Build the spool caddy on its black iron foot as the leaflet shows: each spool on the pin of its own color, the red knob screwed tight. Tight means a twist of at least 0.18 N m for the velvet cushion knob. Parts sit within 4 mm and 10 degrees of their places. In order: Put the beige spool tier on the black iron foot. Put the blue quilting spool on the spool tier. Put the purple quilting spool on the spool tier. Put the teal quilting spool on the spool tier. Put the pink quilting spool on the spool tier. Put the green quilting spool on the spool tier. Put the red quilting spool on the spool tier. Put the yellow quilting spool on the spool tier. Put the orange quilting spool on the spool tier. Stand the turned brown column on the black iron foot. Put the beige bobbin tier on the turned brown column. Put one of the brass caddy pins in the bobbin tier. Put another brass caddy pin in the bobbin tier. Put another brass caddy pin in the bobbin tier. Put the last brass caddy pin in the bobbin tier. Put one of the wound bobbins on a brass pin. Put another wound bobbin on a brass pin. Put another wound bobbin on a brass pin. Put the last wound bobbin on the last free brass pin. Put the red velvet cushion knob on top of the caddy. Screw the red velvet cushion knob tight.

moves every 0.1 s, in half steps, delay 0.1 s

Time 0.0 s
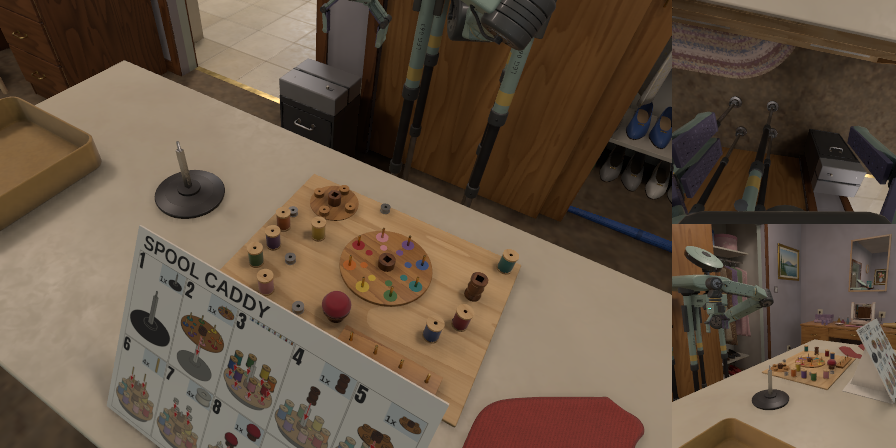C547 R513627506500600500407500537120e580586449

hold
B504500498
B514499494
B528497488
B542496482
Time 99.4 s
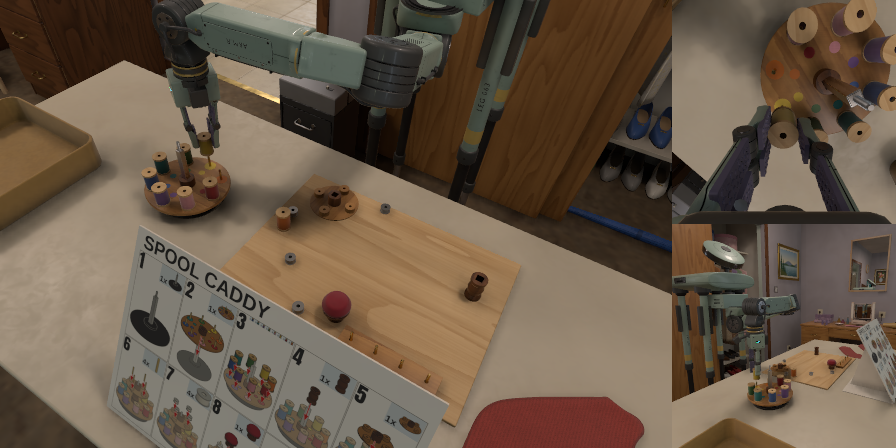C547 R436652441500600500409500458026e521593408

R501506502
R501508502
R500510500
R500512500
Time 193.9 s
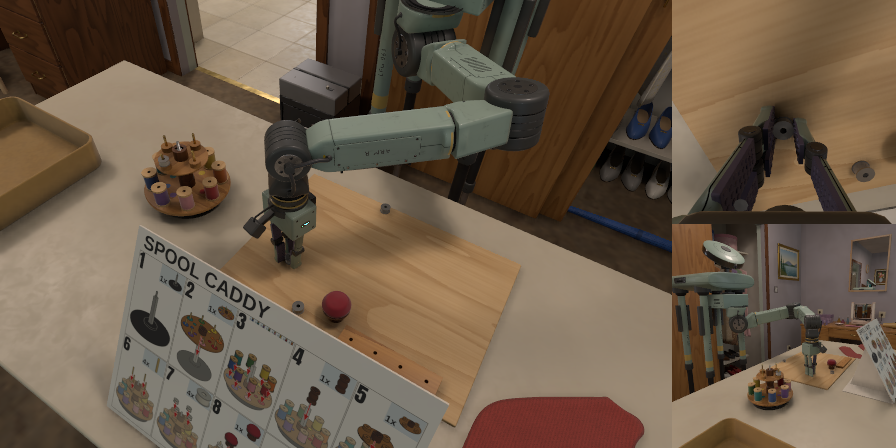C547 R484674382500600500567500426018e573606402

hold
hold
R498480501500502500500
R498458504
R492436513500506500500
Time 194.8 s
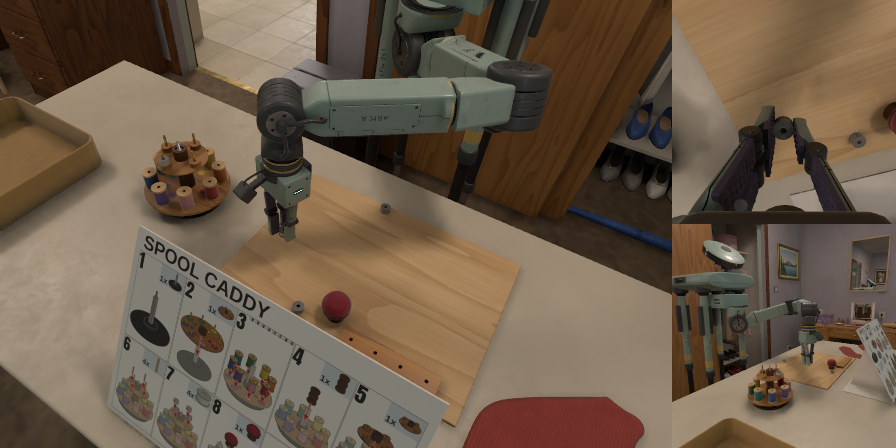C547 R479653391499600500560500420018e568595404

R448460579500516500500
R443470579500516500500
R436474579500516500500
R432476573502518499500
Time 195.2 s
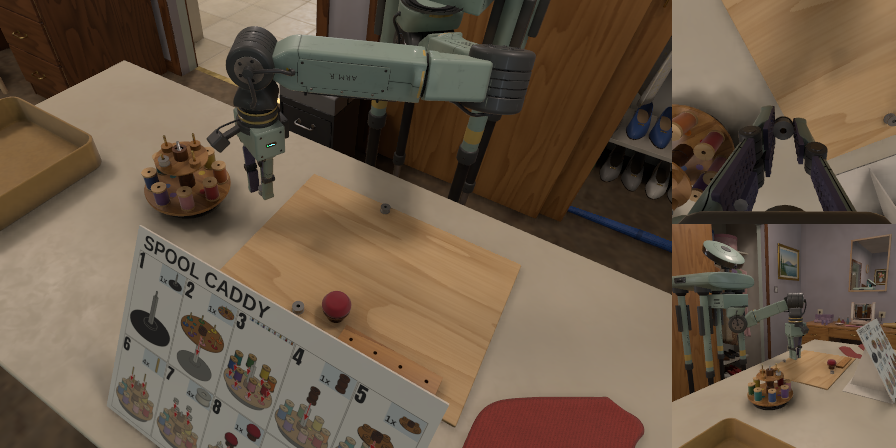C547 R468647406500600499551499414018e557590404

R427476566502518499500
R420474559501516502500
R417476552500516503500e412498511
R410474546501516502500
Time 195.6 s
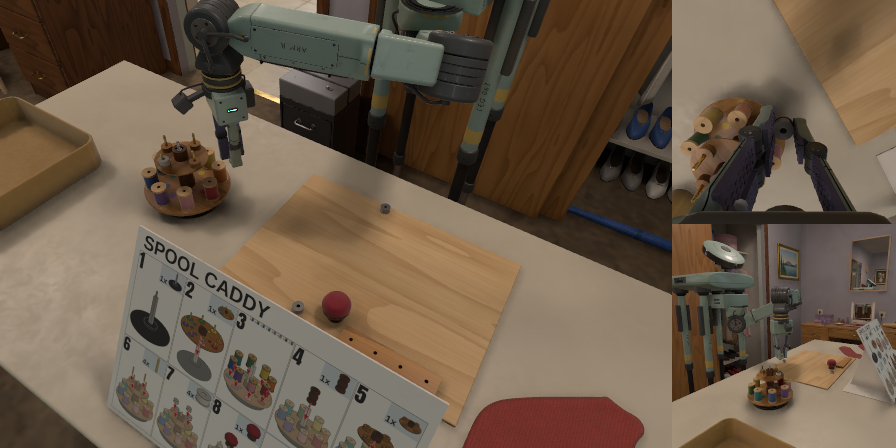C547 R452641419500600500540500408018e538588406

R406476540500516500500
R407480534498514501500
R410484532498512501500
R419490528500510503500
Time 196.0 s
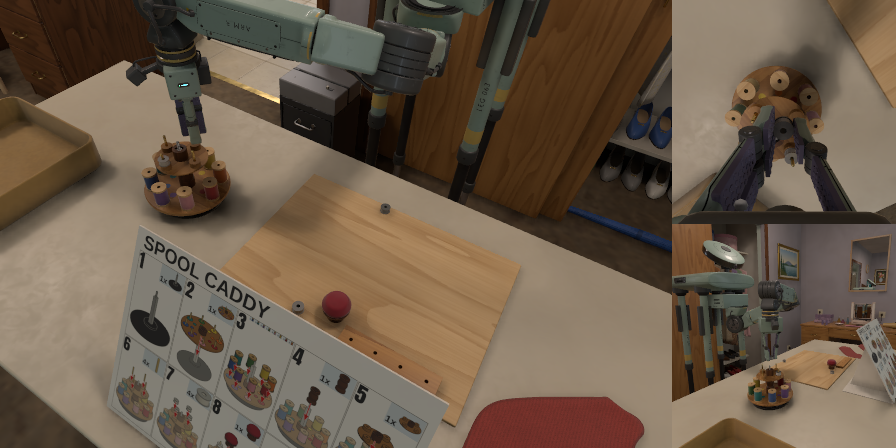C547 R432636428501600500530500404018e517588412

R436500521500508503500
R459510512
R481516504
R496512501
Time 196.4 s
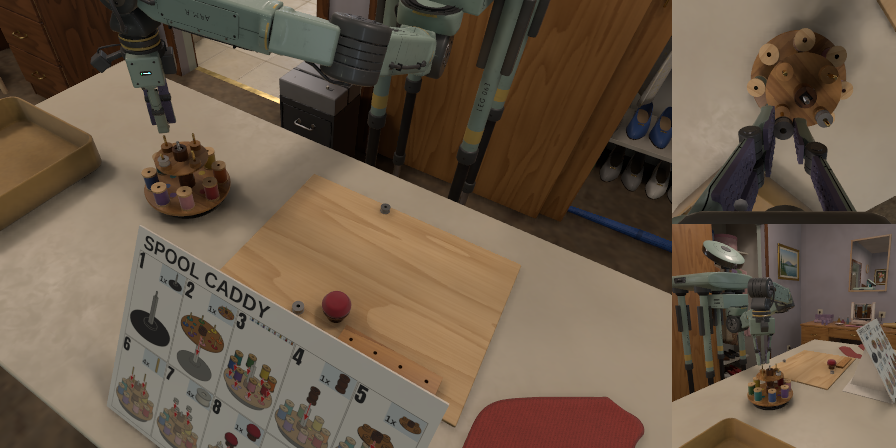C547 R420637432500600500525500403018e508590416

hold
R500500500
hold
R500502500
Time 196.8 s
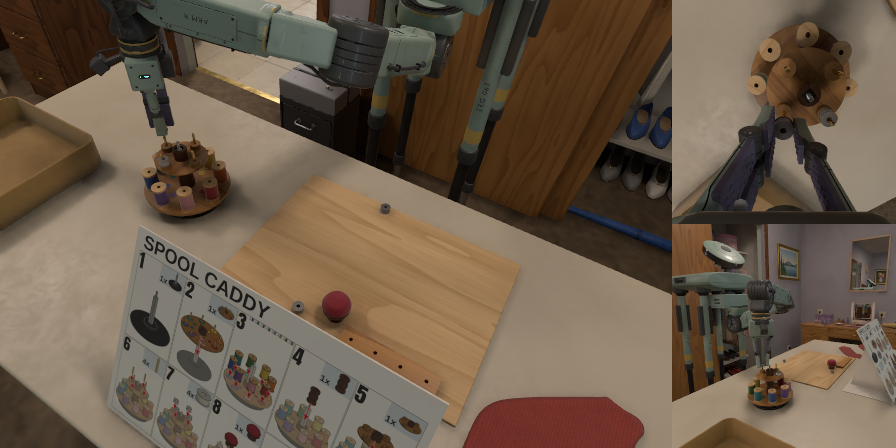C547 R420638432499600500525500403018e508590416

R499506498
R499508498
R499508498
R500508500
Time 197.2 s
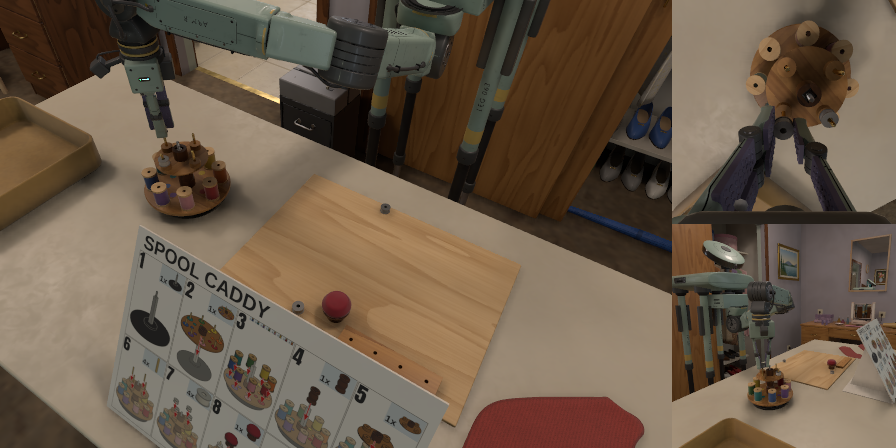C547 R419639432500600500525500403018e508590416

R500508500
R500508500
R500506500
R500504500
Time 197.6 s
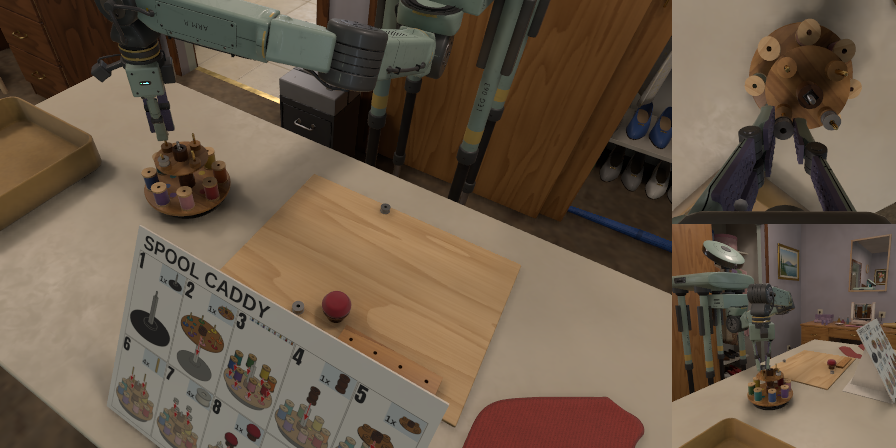C547 R419641432499600500525500403018e508591415

R500504500
R500504500
R500504500
R500504500
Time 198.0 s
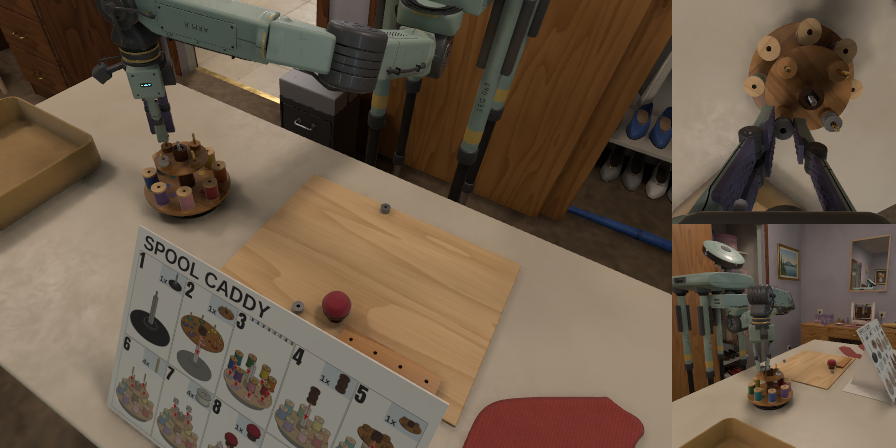C547 R419642432499600500525500403018e508591415

R500508500
R500510500
R500510500
R500510500
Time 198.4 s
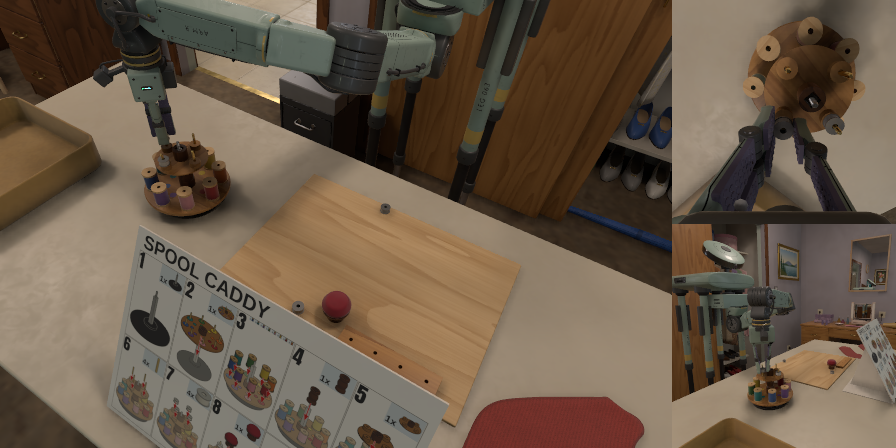C547 R419644432499600500525500403018e508592415

R500510500
R500510500
R500510500
R500510500
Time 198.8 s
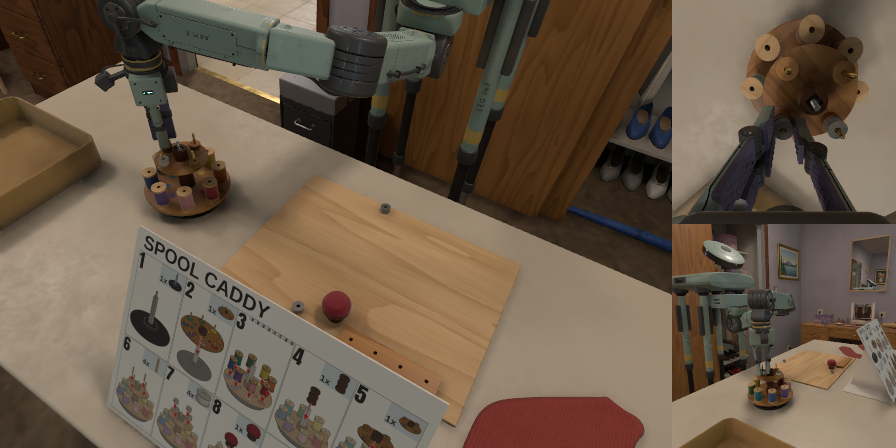C547 R419646432499600500525500403018e508593415

R500508500
R500508500
hold
hold
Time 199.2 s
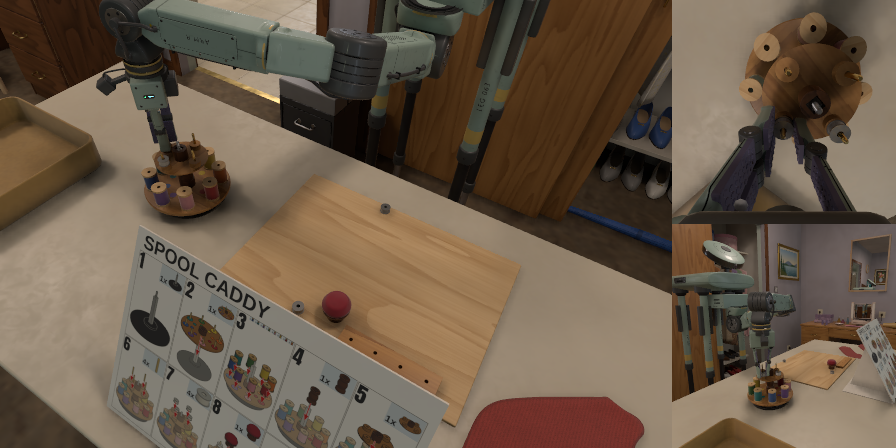C547 R419647432499600500525500403018e508594414

hold
hold
R500502500500500500510
hold
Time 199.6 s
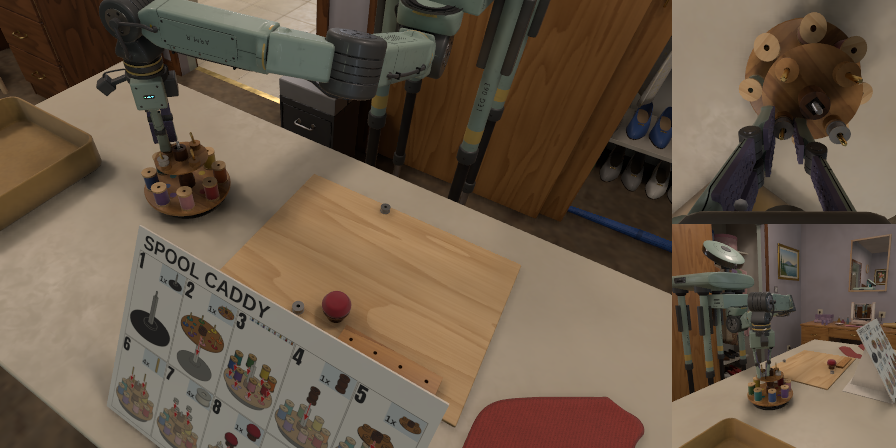C547 R419647432499600500525500403019e508594414

hold
hold
hold
hold
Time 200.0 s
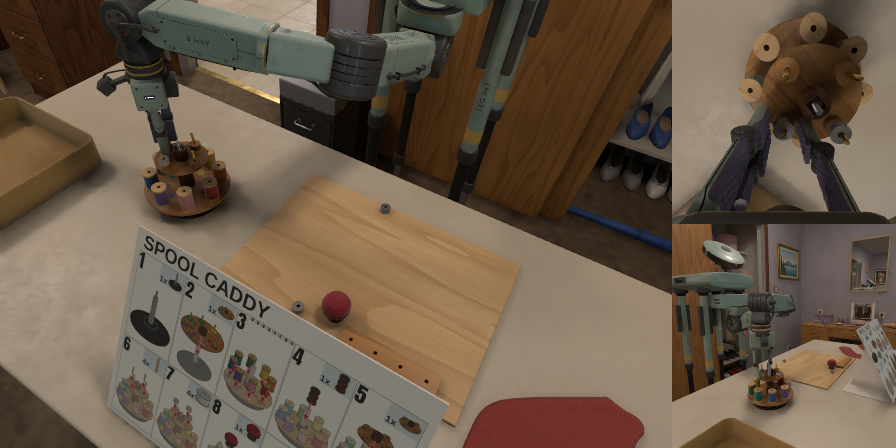C547 R419648432500600500525500403028e508594414

hold
R502478499
R507458493500500500506
R523440477
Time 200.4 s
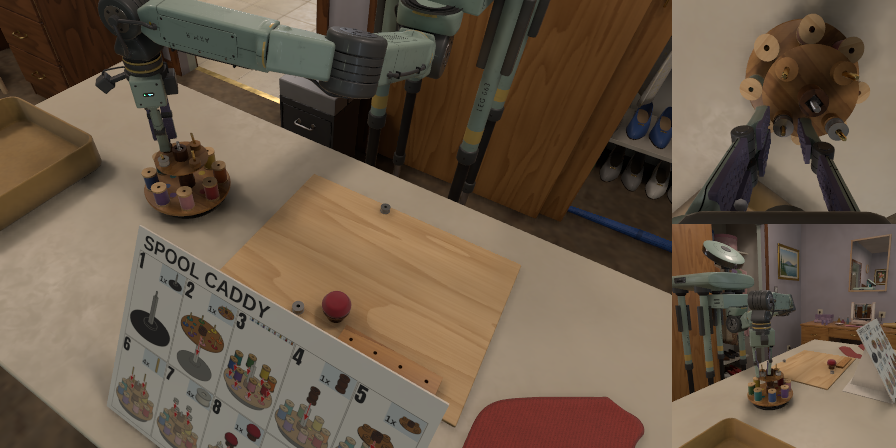C547 R420643431499600500525500403028e509592415

R539440458500502500500
R555460439
R566490427
R569514421500502497500
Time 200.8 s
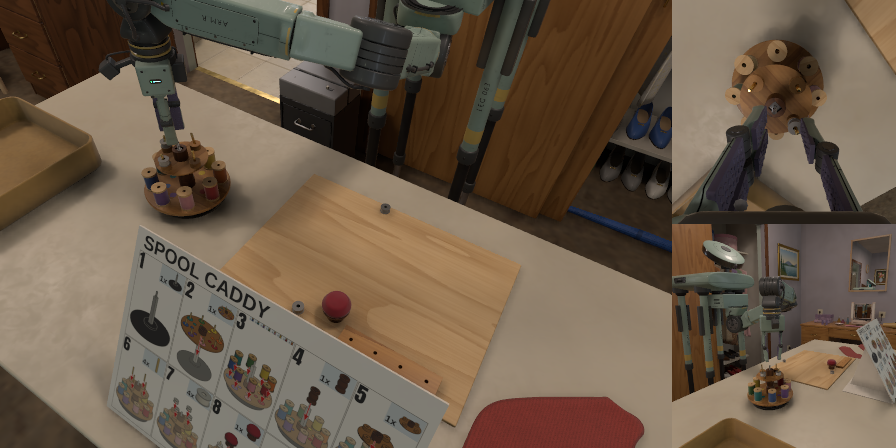C547 R431635419499600500524500403034e521588411

R568526423
R569532424
R571534423500502500500
R567534425
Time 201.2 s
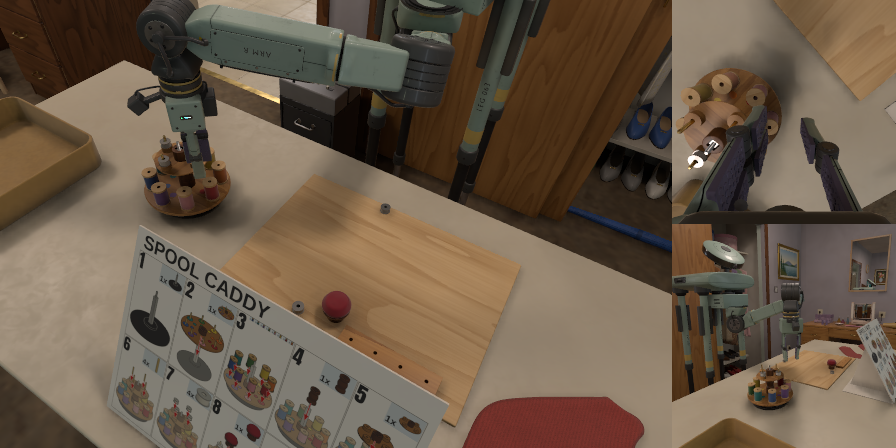C547 R446641402500600500523500403034e536592405

R566534424
R569536424
R571536423499502498500
R567534425
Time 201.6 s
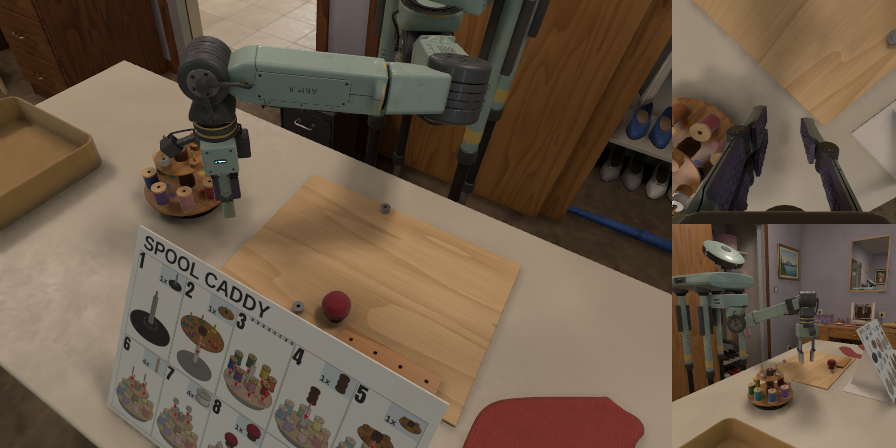C547 R461649386500600500522500402034e550597402

R566534424500502500500
R568536423
R569538424
R567538425
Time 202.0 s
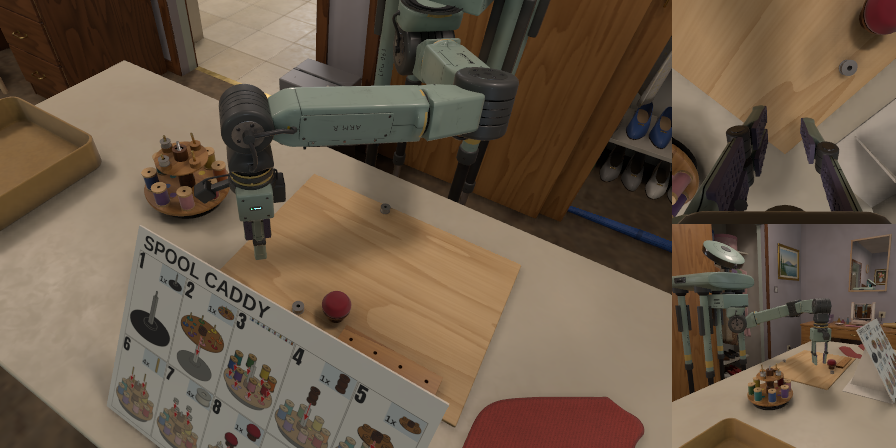C547 R476657370500600500521500402034e560602401

R564538431
R555540439499502498500
R544538452
R525530470
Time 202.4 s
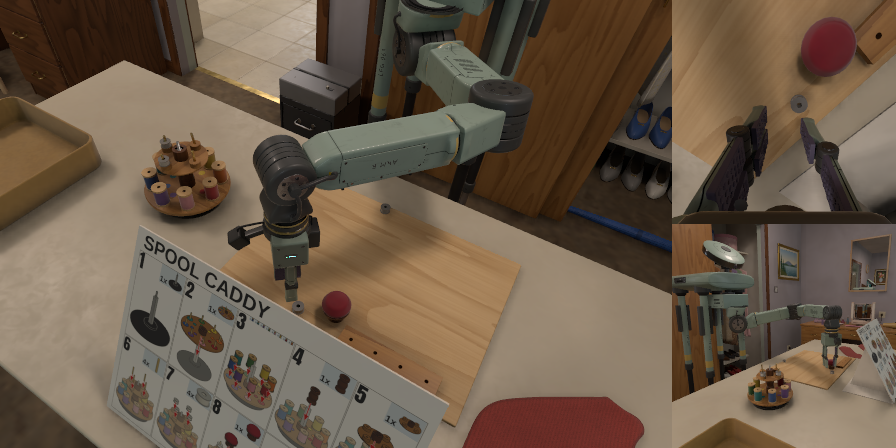C547 R489666356500600500520500402034e566607401

R514526485498500501500
R503514498
hold
hold
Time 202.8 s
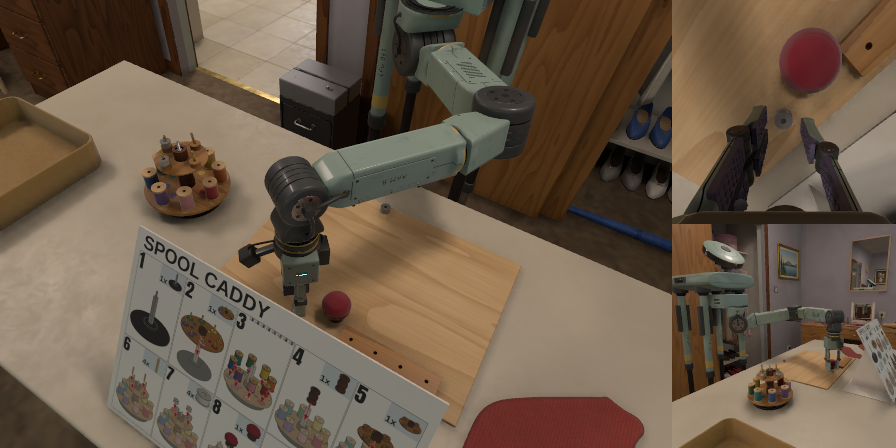C547 R489668355500600500520500402034e568609401

hold
R502512499
R502524499
R502528499
R500522500
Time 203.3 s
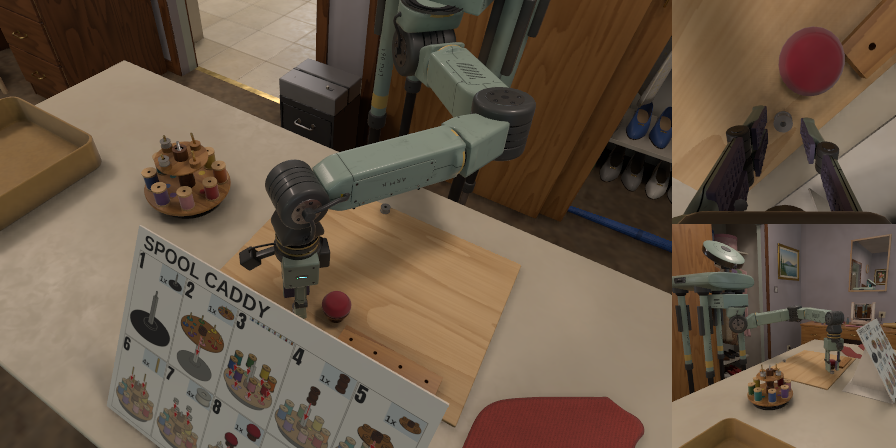C547 R490671355500600500520500402034e568611401

R500512500
hold
hold
R500500500500500500478
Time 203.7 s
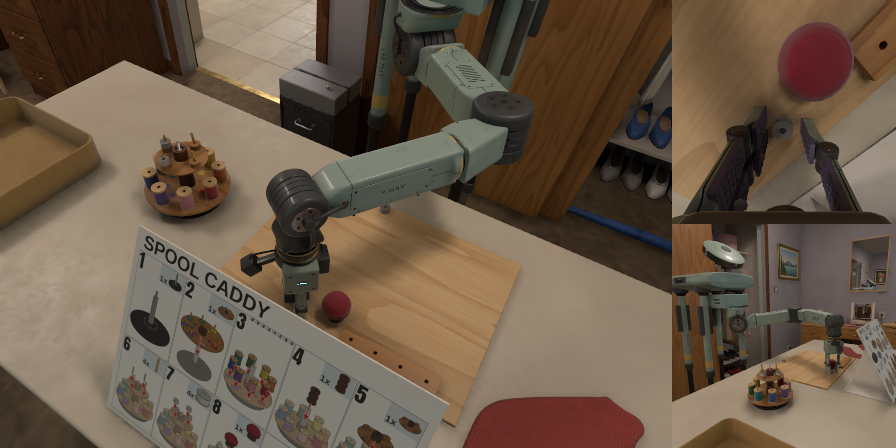C547 R490674355500600500520500402034e568611401

hold
hold
hold
hold
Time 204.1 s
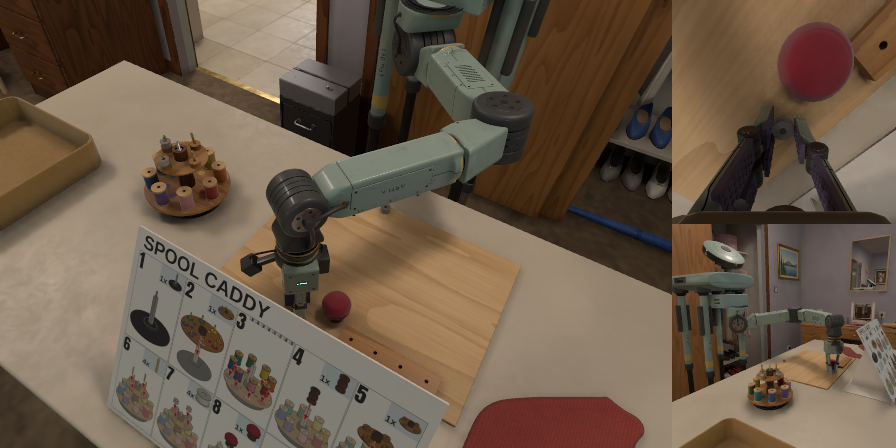C547 R490674355500600500520500402019e568611401

hold
hold
R500500500500500500492
hold
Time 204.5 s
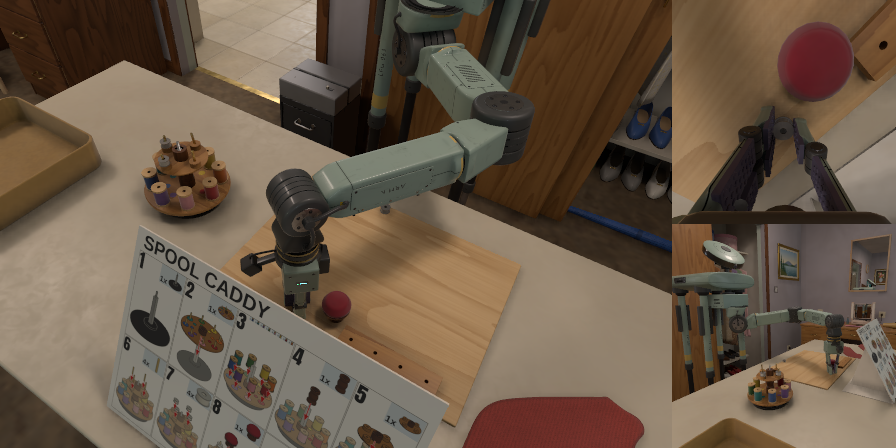C547 R490674355500600500520500402018e568611401

hold
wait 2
R494484509
R485468520500502500500
R467454540500510500500
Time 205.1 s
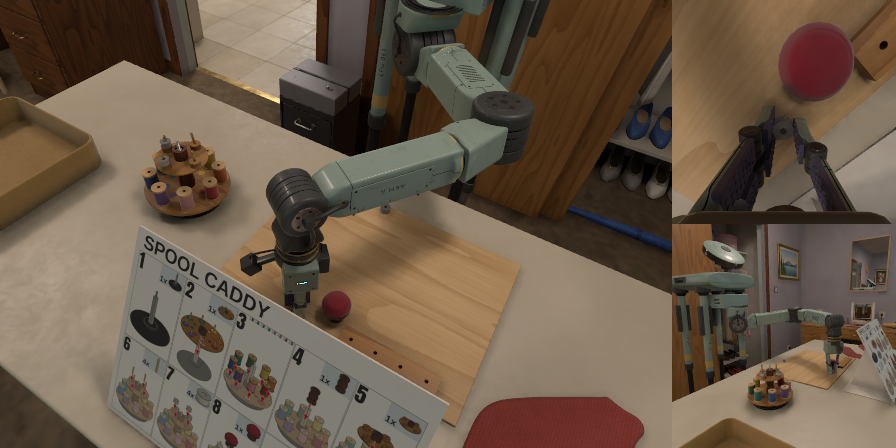C547 R489672356500600500520500402018e568609401

R451452559500516500500
R442452570502518499500
R438454576502520499500
R438456576500522500500
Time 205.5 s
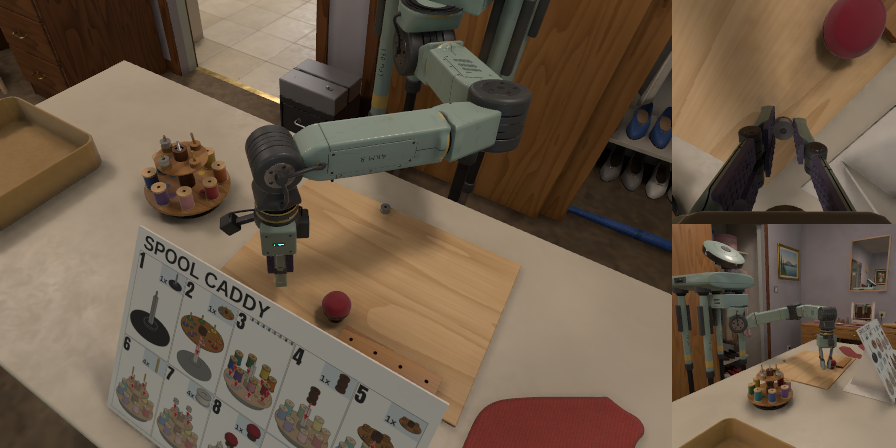C547 R478661369500600500509500400018e562604401

R438458578500524500500
R438460576502524499500e454486501
R435458578503526500500
R438458576501524502500
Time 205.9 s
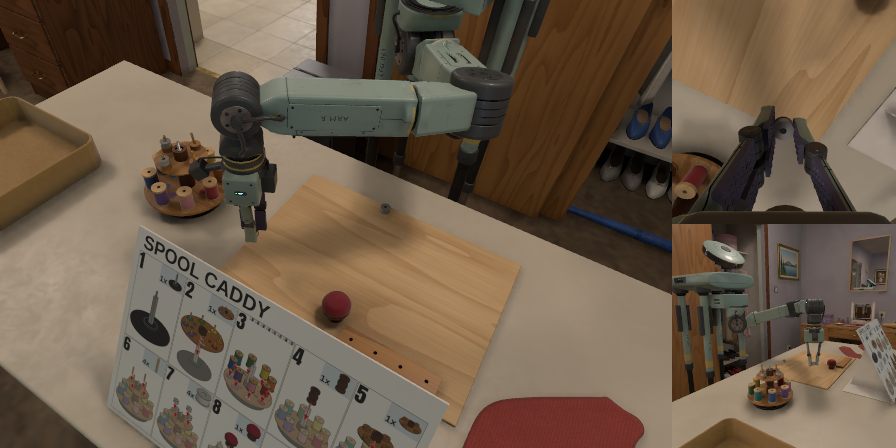C547 R465652385500600500491500400018e552600401

R438458578500524500500
R438458578500524500500
R437460577500524500500
R437462577500522500500
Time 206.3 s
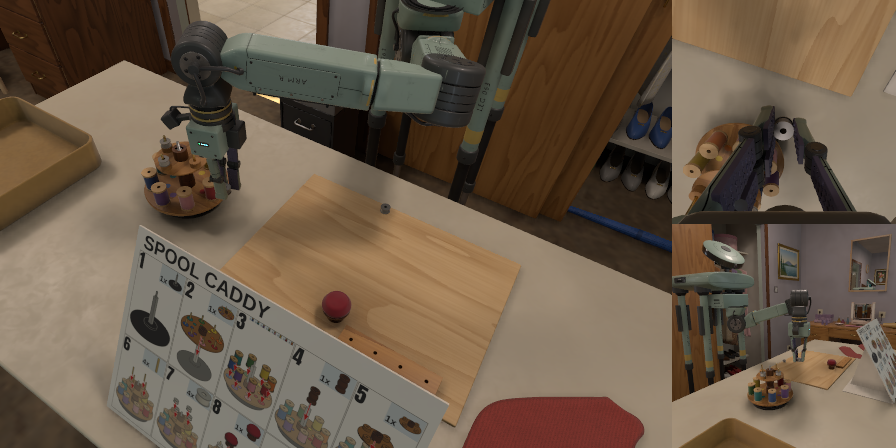C547 R451643402500600500473500404018e539595403

R440466574500520500500
R446476565501516502500
R457486553501510502500
R471500535
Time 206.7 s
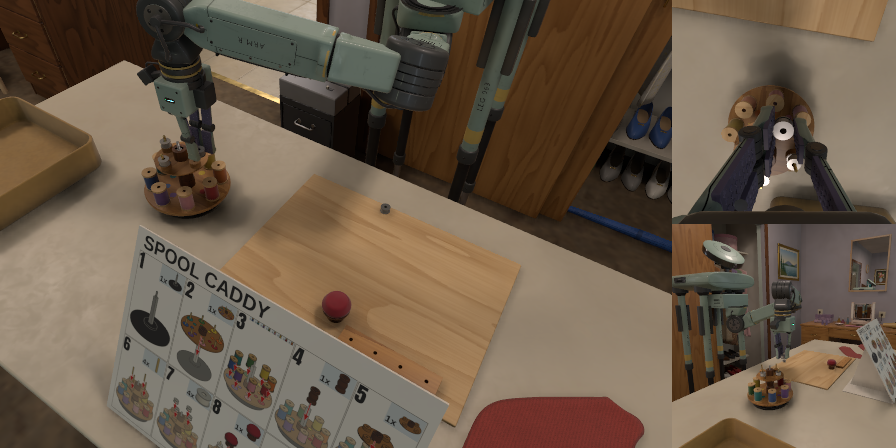C547 R439637417500600500460500408018e526592407

R485510520500502500500
R495510506
R498504501
hold
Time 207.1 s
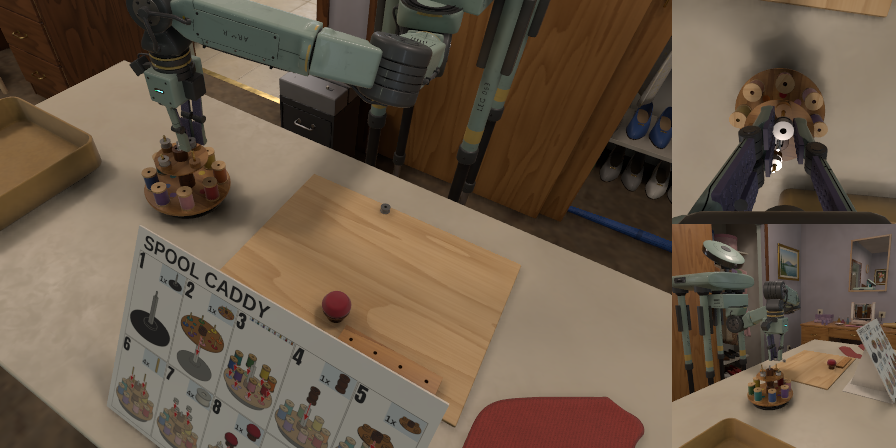C547 R436638421500600500459500409018e524592408

hold
R500502500
R500506500
R502510499
R502512499
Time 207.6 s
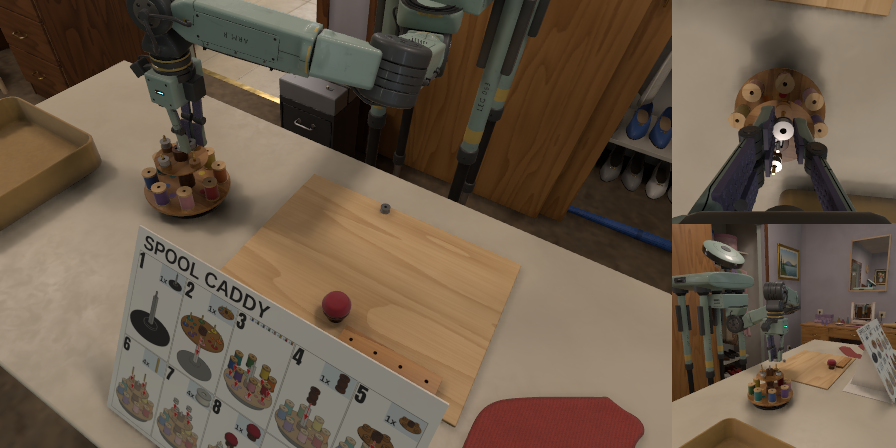C547 R436639421500600500459500409018e524593408

R500510500
R500508500
R500506500
R500504500
